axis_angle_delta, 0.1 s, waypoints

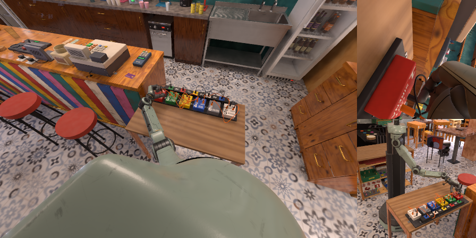R 581 597 77, 91 -21 -36, 20 98 -4, 22, tips 22 28 128, 22 85 130, 7 53 90, -14 48 80. Base. Head 38 57. Camera 86 44 772, 44 33 -84, 61 -79 0

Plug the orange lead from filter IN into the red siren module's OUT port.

position: -1.5 -0.1 3.7; rotation: 0.20 0.96 0.20 8.6; gripper: 2.3; thumb: 0.0 -0.1 0.0; index: 0.0 0.1 0.0; middle: 0.0 0.0 0.0; ring: 0.0 0.0 -0.1
base: 0.0 0.0 0.0
head: -0.1 0.0
